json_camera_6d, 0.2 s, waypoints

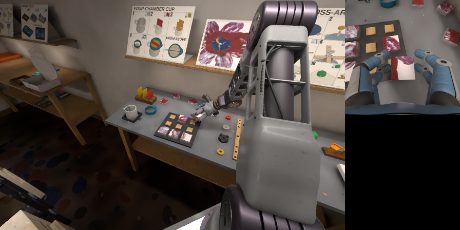R 155 -8 865, -59 30 75, 52 -56 64, 53, tips 18 -35 147, 18 34 146, -18 35 147, -18 -35 146. Base. Head -20 40. Camera 625, 0 -77 -64
{"arm": {"position": [0.155, -0.008, 0.865], "rotation": [-0.614, -0.771, -0.170, 0.525, -0.560, 0.641], "gripper": 0.053, "thumb": [0.018, -0.035, 0.147], "index": [0.018, 0.034, 0.146], "middle": [-0.018, 0.035, 0.147], "ring": [-0.018, -0.035, 0.146]}, "base": [0.000, 0.000, 0.000], "head": [-0.353, 0.699]}

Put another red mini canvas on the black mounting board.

{"arm": {"position": [0.126, 0.007, 0.860], "rotation": [-0.656, -0.716, -0.240, 0.395, -0.596, 0.699], "gripper": 0.053, "thumb": [0.018, -0.035, 0.147], "index": [0.018, 0.035, 0.146], "middle": [-0.018, 0.032, 0.146], "ring": [-0.018, -0.033, 0.147]}, "base": [0.000, 0.000, 0.000], "head": [-0.353, 0.699]}
